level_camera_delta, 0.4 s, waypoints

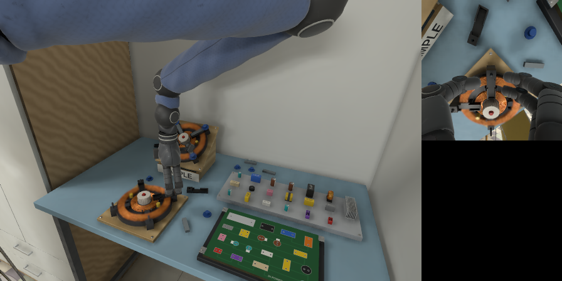R -131 512 681, -1 100 -4, 32 -3 -95, 40, tips 0 -32 159, 15 31 162, -15 30 162. Base. Camera 583, 1 44 90, 100 -1 0

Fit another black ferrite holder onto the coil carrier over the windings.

R506490502501527500569t500463517i500536516m500536516 B500500500
